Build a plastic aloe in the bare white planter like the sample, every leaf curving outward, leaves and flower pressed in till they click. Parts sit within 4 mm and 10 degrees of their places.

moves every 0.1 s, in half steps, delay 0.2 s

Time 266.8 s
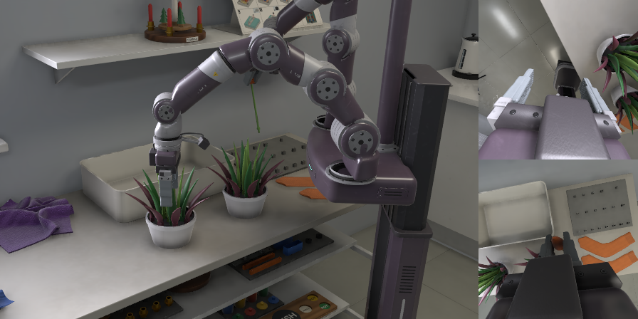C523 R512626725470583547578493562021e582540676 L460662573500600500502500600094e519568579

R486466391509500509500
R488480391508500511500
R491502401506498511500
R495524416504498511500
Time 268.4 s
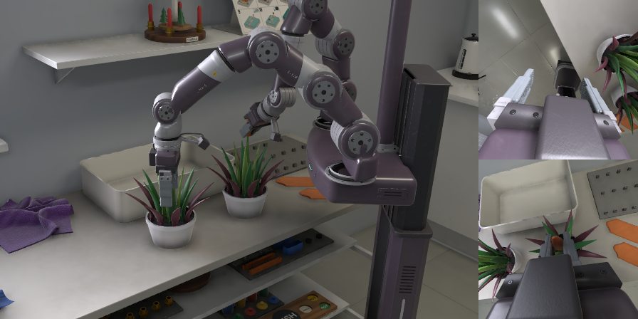C523 R510659687456570556579500562021e551551662 L460662573500600500502500600094e518567579

hold
hold
hold
R504500503
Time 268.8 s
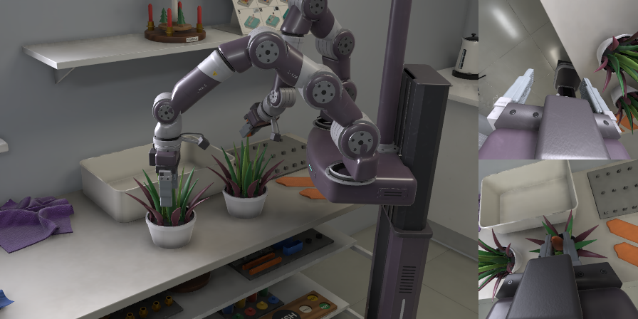C523 R510659687456570556579500562021e550552662 L460662573500600500502500600094e518567579

R503500505
hold
hold
hold
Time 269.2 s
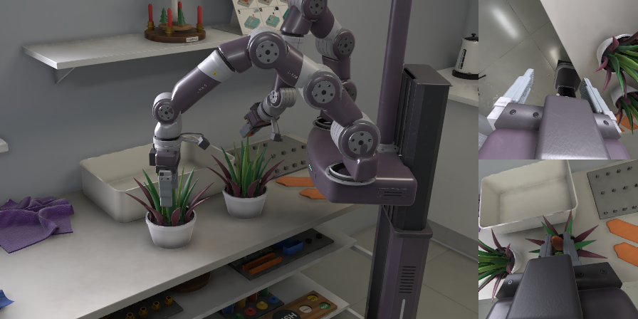C523 R510659687456570556579500561021e550552662 L460662573500600500502500600094e518567579

R500500500
R500504500
R500508502
R500506502e498506502
